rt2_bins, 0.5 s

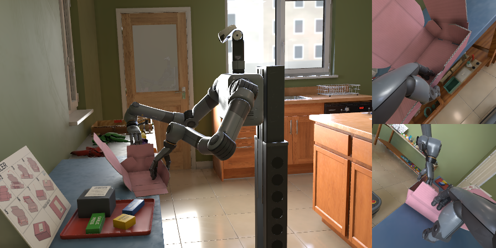R 572 -186 909, -3 25 -97, -12 96 25, 60, tips 17 8 123, 27 85 125, 6 84 124, -16 85 121. L 432 52 832, -23 4 -97, -96 16 23, 40, tips 25 -51 118, 29 -107 123, 6 -108 124, -18 -107 121. Base. Camera 486 1763 1351, -9 -98 -16, -99 10 -4

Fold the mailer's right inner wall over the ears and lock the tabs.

0 126 145 132 128 128 128 94 128 128 128 128 128 128 128 129 129 128 128 128 128 129 128 129 129 129 167 129 118 124 128 128 128 128 128 128 128 128 128 128 128 128
